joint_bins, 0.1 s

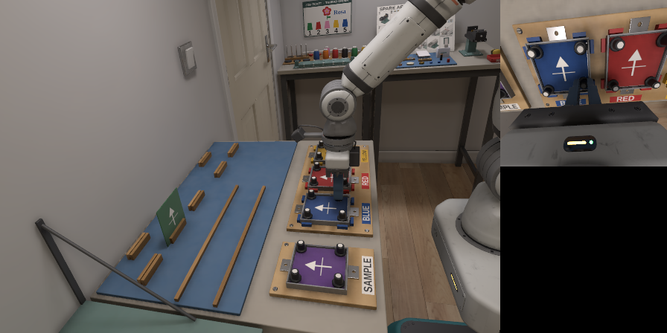R joints 1 3 133 0 44 2, 401 -10 40, 1 0 -100, -6 -100 0, 14. Torso joints 415. Base. Camera 403 676 506, 25 -84 -48, -97 -21 -13

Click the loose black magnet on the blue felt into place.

128 126 128 128 130 128 0 128 128 128 128
